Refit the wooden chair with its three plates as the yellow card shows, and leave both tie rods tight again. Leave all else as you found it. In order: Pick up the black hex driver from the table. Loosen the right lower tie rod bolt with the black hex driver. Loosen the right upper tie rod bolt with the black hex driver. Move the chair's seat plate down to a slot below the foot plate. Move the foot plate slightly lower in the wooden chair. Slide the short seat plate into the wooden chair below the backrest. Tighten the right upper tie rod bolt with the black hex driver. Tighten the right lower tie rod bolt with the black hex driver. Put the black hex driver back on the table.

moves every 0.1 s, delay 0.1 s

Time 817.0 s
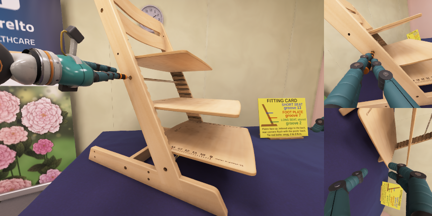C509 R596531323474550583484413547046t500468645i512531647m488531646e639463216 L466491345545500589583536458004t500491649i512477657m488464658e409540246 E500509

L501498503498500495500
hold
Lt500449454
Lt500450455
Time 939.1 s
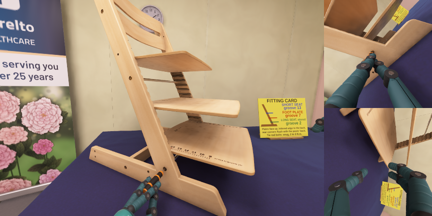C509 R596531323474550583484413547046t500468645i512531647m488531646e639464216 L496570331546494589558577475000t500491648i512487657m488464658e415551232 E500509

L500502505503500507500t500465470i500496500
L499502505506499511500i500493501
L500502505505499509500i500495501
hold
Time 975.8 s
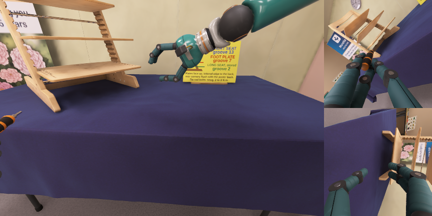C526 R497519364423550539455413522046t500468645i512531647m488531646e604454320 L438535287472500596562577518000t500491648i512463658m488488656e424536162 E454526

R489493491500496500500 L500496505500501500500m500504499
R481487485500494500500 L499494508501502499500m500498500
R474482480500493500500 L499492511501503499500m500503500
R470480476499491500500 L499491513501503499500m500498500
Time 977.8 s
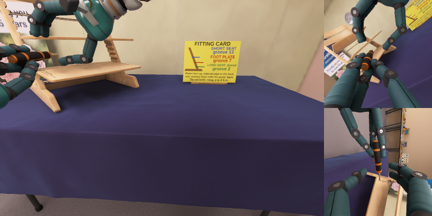C526 R439502332413549502451413504049t500466645i512533647m488533646e555436332 L435510319501496600571571502000t500491648i512463658m488487657e405517192 E454526

R487508501
R491505501 L500500500m500501500
R495503500 Lm500503500
hold
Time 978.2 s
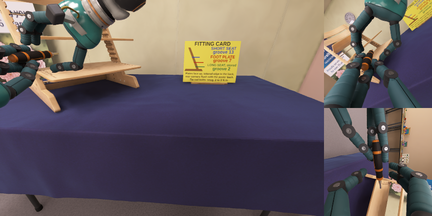C526 R433505332413549502451413504049t500466645i512533647m488533646e549440332 L435510320501496600571571502000t500491648i512463658m488486657e405517192 E454526

Lm500501500
Lm500499500
hold
R499500500 Lm500501500
R498499502 Lm500503500
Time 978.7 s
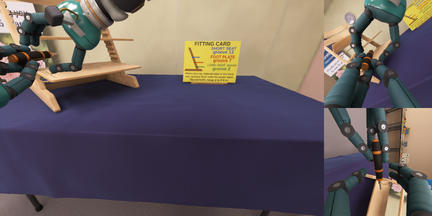C526 R433506332413549502451413504049t500466645i512533647m488533646e548440333 L435510320501496600571571502000t500491648i512463658m488486657e405517192 E454526

R498499503
Lm500501500
Lm500499500
hold
Lm500501500
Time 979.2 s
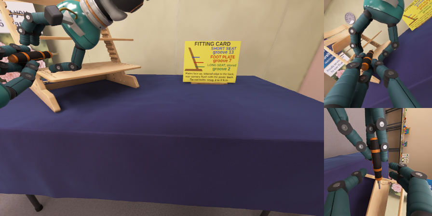C526 R432506333413549502451413504049t500466645i512533647m488533646e548440333 L435510320501496600571571502000t500491648i512463658m488486657e405517192 E454526

Rt500504500i500495500m500495500 Lm500503500
hold
Rt500505500i500495500 Lm500501500
Rt500504500i500495500m500495500 Lm500499500
Rt500504500i500495500m500495500 Lm499500500
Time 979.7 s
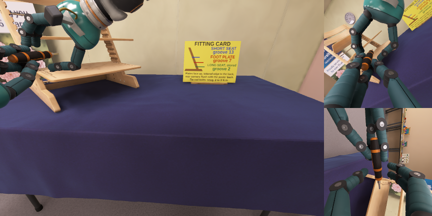C526 R432506333413549502451413504042t500470645i512529647m488529646e548440333 L435510320501496600571571502000t500491648i512463658m488486657e405517192 E454526

Rt500504500i500495500m500495500 Lm500502500
Rt500504500i500495500m500495500 Lm500502500
Rt500504500i500495500m500495500
Rt500504500i500495500m500495500 Lm500501500
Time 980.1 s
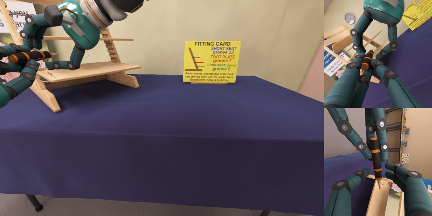C526 R432506333413549502451413504032t500474645i512523647m488524646e548440333 L435510320501496600571571502000t500491648i512463658m488486657e405517192 E454526

Rt500504500i500495500m500495500 Lm500501500
Rt500504500i500495500m500495500
Rt500504500i500495500m500495500
Rt500504500i500495500m500495500
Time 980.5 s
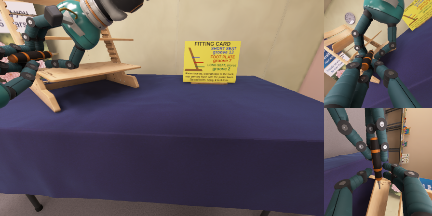C526 R432506333413549502451413504022t500479645i512518647m488518646e548440333 L435510320501496600571571502000t500491648i512463658m488485657e405517192 E454526

Rt500504500i500499500m500495500
Rt500499500i500499500m500499500
Rt500511496i500490497m500492497
Rt500523489i500480491m500482492
Rt500532481i500473486m500475487
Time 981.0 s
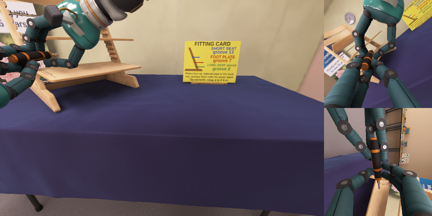C526 R432505333413549502451413504016t500482645i512515647m488515647e548440333 L435510320501497600571571502000t500491648i512463658m488485657e405517192 E454526

Rt500530482
Rt500530483i500474487m500475488
Rm500476488
hold
Lm500501500
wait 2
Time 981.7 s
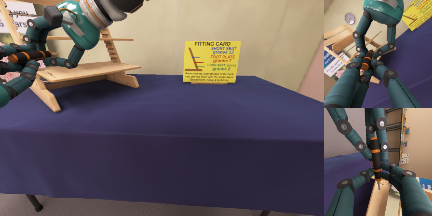C526 R432506333413549502451413504011t500485644i512513646m488513646e548440333 L435510320501496600571571502000t500491648i512463658m488485657e405517192 E454526

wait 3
Lt500482487i500519500m500485501
Lt500506499i500490498m500486501
Lt500517501i500490498
Lt500518501i500490498m500487500
Lt500517501i500490497m500487500
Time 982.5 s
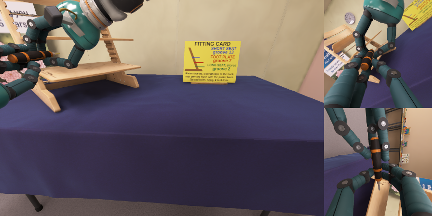C526 R432506333413549502451413504011t500485644i512513646m488513646e548440333 L435510320501496600571571502011t500495647i512458657m488477658e405517192 E454526

Lt500510499i500490497m500488500
Lt500501497i500490496m500488500
Lt500496495i500490496m500488499
Lt500495496i500490495m500489499
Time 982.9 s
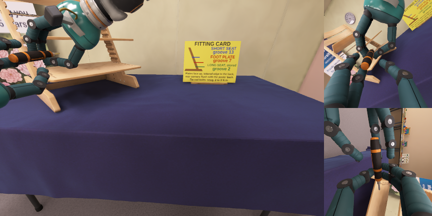C526 R432506333413549502451413504011t500485644i512513646m488513646e548440333 L435510320500496600571571502038t500511648i512447654m488466658e405517192 E454526

Li500492495m500489499
Lt500498499i500497497m500489498
Lt500499500i500502498m500489498
L500500499i500506499m500490497
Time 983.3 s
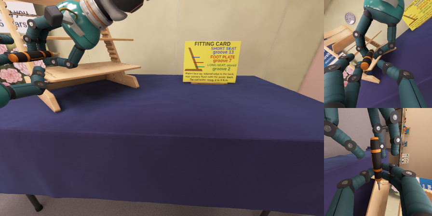C526 R432506333413549502451413504011t500485644i512513646m488513646e548440333 L435510320501496600571571502043t500507644i512438648m488455657e405517192 E454526

L500500496i500507499m500490497
L500501491i500507499m500490496
L500501483i500506499m500490496
L501501477m500490495
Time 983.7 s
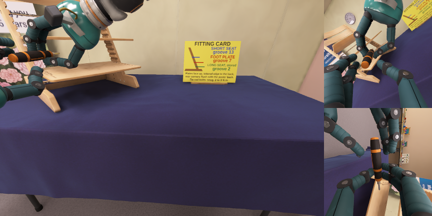C526 R432506333413549502451413504011t500485644i512513646m488513646e548440332 L435510318501496600571571502043t500506644i512446647m488445654e405517191 E454526

L501502475m500492495
L501502476m500497497
L500501481m500502498
L500501488m500506499
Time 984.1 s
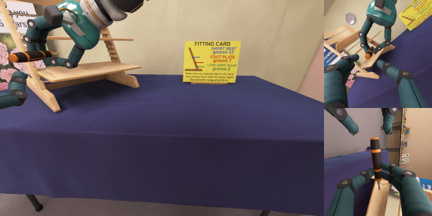C526 R432506333413549502451413504011t500485644i512513646m488513646e548440333 L435511307500496600571571502046t500506644i512449647m488436649e403518181 E454526

L500501495m500508500
Lm500508499
L500500500m500509499
Lm500508499
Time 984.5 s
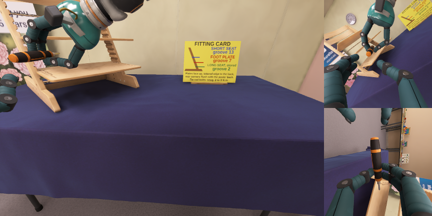C526 R432506333413549502451413504011t500485644i512513646m488513646e548440333 L435511304501496600571571502042t500506644i512449647m488444648e403518178 E454526

L500500499
L498501495
L495503488
L491506478e503503473
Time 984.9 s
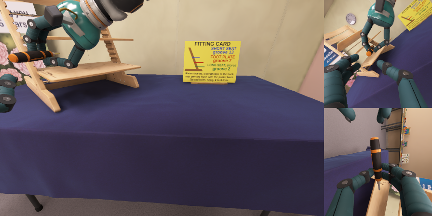C526 R432506333413549502451413504011t500485644i512513646m488513646e548440332 L435511303500496600571571502038t500506644i512449647m488451647e403518177 E454526

L488508470e505503462
L485511462e507501453
L483511457e512501447
L484511460e516502450
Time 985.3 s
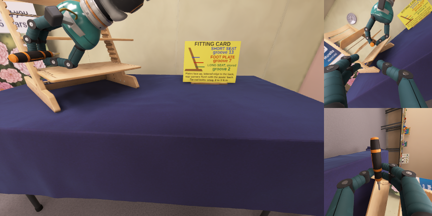C526 R432506333413549502451413504011t500485644i512513646m488513646e548440332 L430515291500496600571571502038t500506644i512449647m488452647e405518161 E454526

L486509466e518503458
L490507476e516503470
L494505485500500500500e512503482
L497502493e507502491
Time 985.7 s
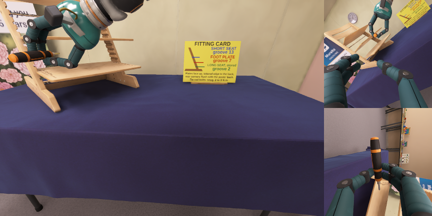C526 R432506333413549502451413504011t500485644i512513646m488513646e548440333 L424519276501496600571571502038t500506644i512449647m488452647e412519143 E454526

L499501498
hold
hold
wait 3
Re502506502
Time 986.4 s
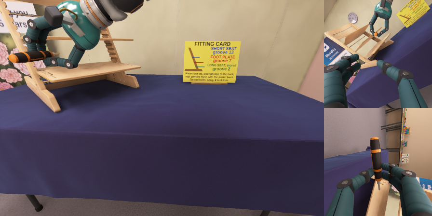C526 R432506333413549502451413504011t500485644i512513646m488513646e548440333 L423519274501496600571571502038t500506644i512449647m488452647e414519141 E454526

Rt500529484i500473486
R500500500e503506502
Re503507502
hold
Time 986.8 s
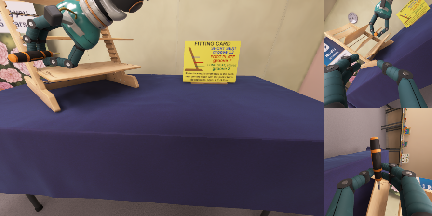C526 R432505333413549502451413504011t500485644i512513646m488513646e549442333 L423519274501496600571571502038t500506644i512449647m488452647e413519141 E454526

hold
hold
hold
hold
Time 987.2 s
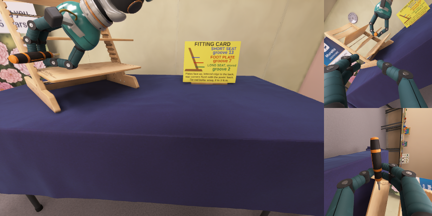C526 R432506333413550502451413504011t500485644i512513646m488513646e549444334 L423520274501496600571571502038t500506644i512449647m488452647e414520141 E454526

hold
R501499501
R502497503
R503495506501499500500
R505494508502499500500
R506493509502499499500
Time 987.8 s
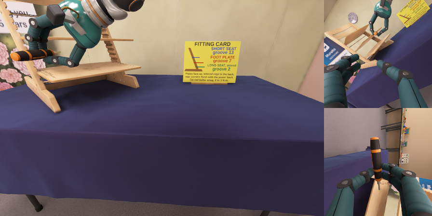C526 R433505334413549502451413503011t500485644i512513646m488513646e550442333 L423520274501496600571571502038t500506644i512449647m488452647e414519141 E454526

R508492511503498499500
R509489514504498500500
R511488516504498500500
R514486518504498499500
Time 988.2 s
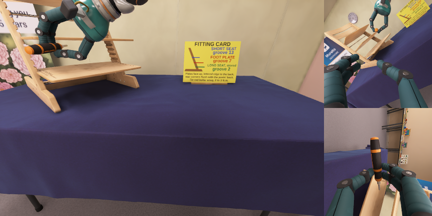C526 R436501339413550502450413498011t500485644i512513646m488513646e552437332 L423520274501496600571571502038t500506644i512449647m488452647e414519141 E454526

R517484519505497499500
R520482521507497500500
R525480525508496500500
R531479528510495499500
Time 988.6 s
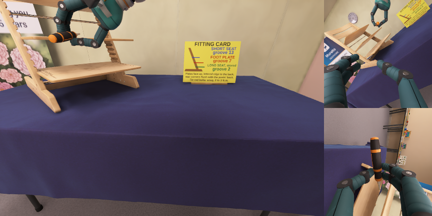C526 R444494347413550502450414489011t500485644i512513646m488513646e557430329 L423520274501496600571571502038t500506644i512449647m488452647e414520141 E454526

R538477530513494499500e530492492
R545480529515493500500e541502494
R547487525516493501500e545512496
R543494519516493501500e544520498
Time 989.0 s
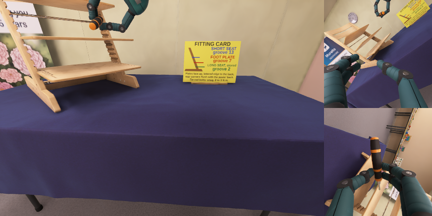C526 R460485360413550504452418468011t500485644i512513646m488513646e571427325 L423519274501496600571571502038t500506644i512449647m488452647e414519141 E454526

R540503513517492501500e542529499
R536511507518490502500
R527517501516490502500
R516515498512492502500
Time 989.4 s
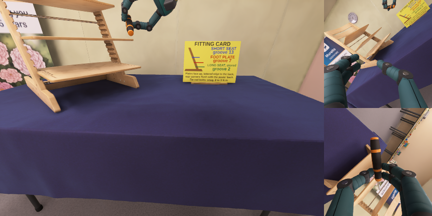C526 R477486366412547505459429443011t500485644i512513646m488513646e590438325 L423519274501496600571571502038t500506644i512449647m488452647e414519141 E454526

R508513495508494502500
R504510496505496501500
R502508496504497501500e505509503
R501510494505495501500e508521503
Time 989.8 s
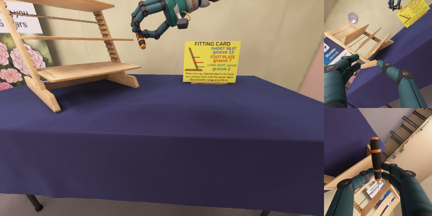C526 R482491364410544503467437430011t500485644i512513646m488513646e595444324 L423519274501496600571571502038t500506644i512449647m488452647e413519141 E454526

R499516489507492503500e511534504
R497521486508490503500e507536505
R495521483508490503500e503535505
R493519482508490503500e502532505
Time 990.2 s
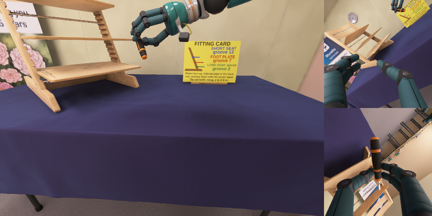C526 R482498360409540497478443421011t500485644i512513646m488513646e598456326 L423519274501496600571571502038t500506644i512449647m488452647e413519141 E454526

R492517482507490503500e499530503
R491515483505491503500
R492511485504493502500
R494508489503495501500
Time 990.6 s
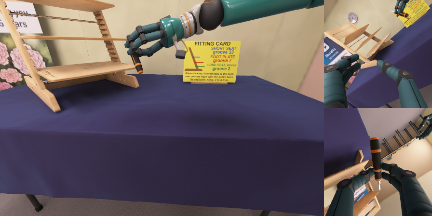C526 R478505351408537487493451413011t500485644i512513646m488513646e598469327 L423519274500496600571571502038t500506644i512449647m488452647e413519141 E454526

R496505493502496501500
R498503496
R499501499
hold
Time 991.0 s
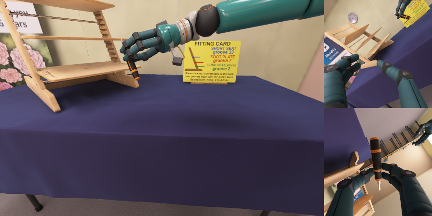C526 R476508348408536483499453412011t500485644i512513646m488513646e597473328 L423519274501496600571571502038t500506644i512449647m488452647e413519141 E454526

R500500500
hold
hold
R500500500500499500500
R499502499500498499500
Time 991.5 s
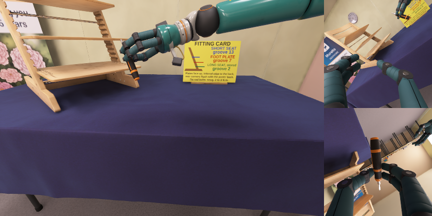C526 R476508348408536482499453412011t500485644i512513646m488513646e597473328 L423519274501496600571571502038t500506644i512449647m488452647e413519141 E454526

R499505498501497498500
R498507498501495496500t500528485i500473485m500475488
R498508497501494495500
R497510496501493494500
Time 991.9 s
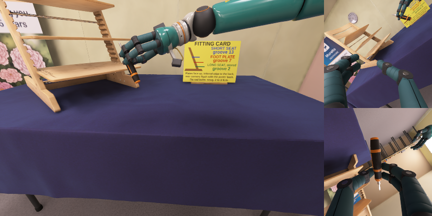C526 R475511347411540477502454411011t500485644i512513646m488512646e595474329 L423519274500496600571571502038t500506644i512449647m488452647e413519141 E454526

R497512495502491493500
R497514495503489491500
R497516495504488490500
R497518495505486489500
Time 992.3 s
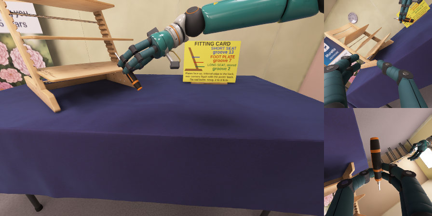C526 R474517344421551466510457410011t500485644i512513646m488512646e589475332 L423519274500496600571571502038t500506644i512449647m488452647e413519141 E454526

R497520495506484488500
R496521496508482487500e469504512
R497522496510480487500e465503512
R498523498512477486500e462503511
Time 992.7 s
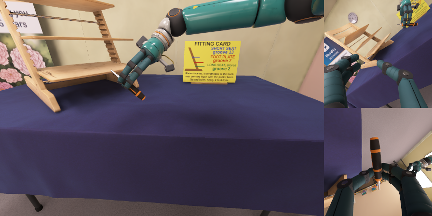C526 R473526342442568455526463411011t500485644i512513646m488512646e578478337 L423519274501496600571571502038t500506644i512449647m488452647e413519141 E454526

R499526500515475485500e459503510
R500526504519472485500e458500508
R502525509522468486500e460497506
R504520515524468489500e467493504
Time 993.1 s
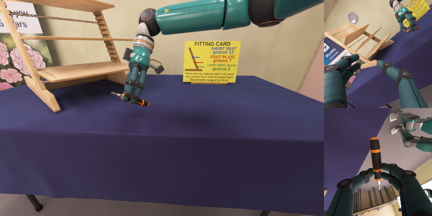C526 R474538342477588458555476420011t500485644i512513646m488512646e560479341 L423519274500496600571571502038t500506644i512449647m488452647e414519141 E454526

R505515521524470492500e479490502
R506506526523473495500e488487502
R507501528519477497500e495486502
R506494527515483500500e501486501
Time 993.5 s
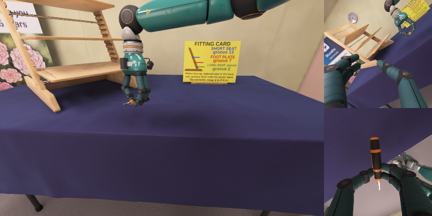C526 R477544353500599486584493446011t500485644i512513646m488512646e549475343 L423519274500496600571571502038t500506644i512449647m488452647e414519141 E454526

R504492521511489501500e504489500
R502494513506495500500e502493500
R501499505502498500500
hold
